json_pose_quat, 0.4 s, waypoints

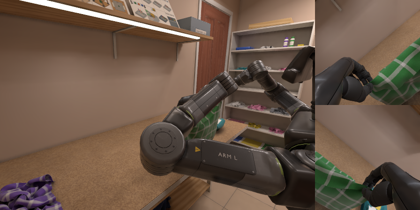R 453 -174 292, 28 3 -96, 96 9 28, 0, tips 16 43 122, 20 58 125, 5 58 125, -13 53 122, -28 55 110. L 451 133 251, 28 -2 -96, -96 7 -28, 0, tips 16 -43 122, 21 -58 125, 5 -58 124, -12 -55 122, -28 -56 109. Base. Camera 77 659 468, 71 -67 -24, -69 -73 0
{"right": {"position": [0.453, -0.174, 0.292], "rotation": [0.094, 0.667, 0.732, 0.103], "gripper": 0.000, "thumb": [0.016, 0.043, 0.122], "index": [0.020, 0.058, 0.125], "middle": [0.005, 0.058, 0.125], "ring": [-0.013, 0.053, 0.122], "little": [-0.028, 0.055, 0.110]}, "left": {"position": [0.451, 0.133, 0.251], "rotation": [0.096, -0.673, 0.726, -0.104], "gripper": 0.000, "thumb": [0.016, -0.043, 0.122], "index": [0.021, -0.058, 0.125], "middle": [0.005, -0.058, 0.124], "ring": [-0.012, -0.055, 0.122], "little": [-0.028, -0.056, 0.109]}, "base": [0.000, 0.000, 0.000]}

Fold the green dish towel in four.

{"right": {"position": [0.416, -0.174, 0.266], "rotation": [0.075, 0.670, 0.734, 0.083], "thumb": [0.017, 0.053, 0.118], "index": [0.020, 0.050, 0.122], "middle": [0.005, 0.054, 0.123]}, "left": {"position": [0.414, 0.132, 0.226], "rotation": [0.079, -0.673, 0.731, -0.083], "thumb": [0.016, -0.052, 0.118], "index": [0.021, -0.051, 0.123], "middle": [0.005, -0.057, 0.124]}}
